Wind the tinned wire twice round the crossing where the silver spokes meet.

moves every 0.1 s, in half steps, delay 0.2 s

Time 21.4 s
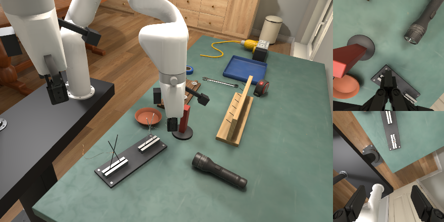C538 R448576359501600505554504416089e346534329 L514633396508599486505486401000e454545492

hold
hold
L506500504501500497520
hold
hold
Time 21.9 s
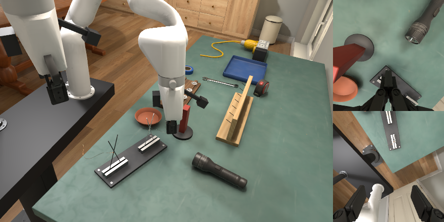C538 R448576359501600505554504416089e346534329 L514635396508599486505486401000e455546492

L505500502
hold
hold
L507476502497498499504
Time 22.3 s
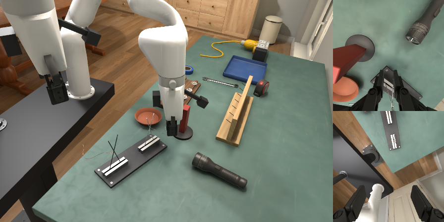C538 R448576359501600505554504416089e346534329 L514635397509599487504486401020e455546492

L509434501495498498500
L509394501491500493519e450468513
L501380504486500490500e429460516
L494390508480502486532
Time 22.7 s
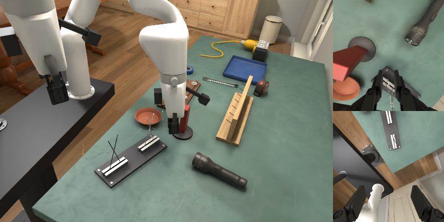C538 R448577359501600505554504416089e346534329 L516630397510598486505485401024e453545493

L490408514475500483500
L483436517473500482540e416472538
L477456519472500480500
L476466523472500480500
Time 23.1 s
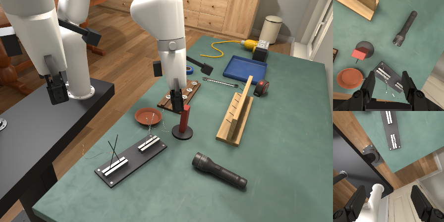C538 R448577359501600505554504416089e346534329 L515609399519595474503473404064e437537496

L482474515478500486500
L486486503
hold
R500500500 L501500502
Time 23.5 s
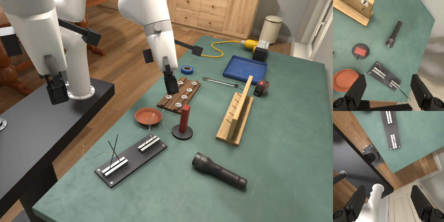C538 R448576359501600505554504416089e346534329 L511601402530586458499456410089e430536510

hold
hold
L500500500
hold
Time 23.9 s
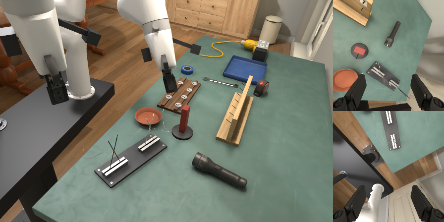C538 R448577359501600505554504416089e346534329 L511601402530585457499455411089e430536511

hold
hold
hold
hold
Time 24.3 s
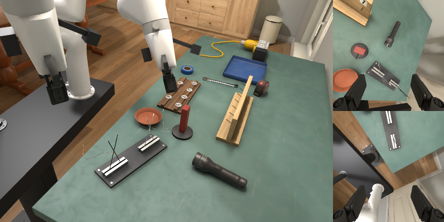C538 R448577359501600505554504416089e346534329 L511601402530585457499455411089e430536511

hold
hold
hold
hold
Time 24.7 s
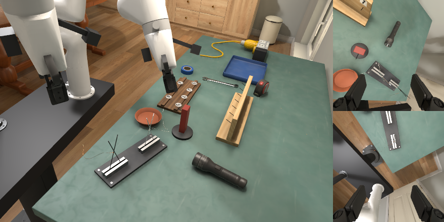C538 R448576359501600505554504416089e346534329 L511601402530585457499455411089e430536511

done
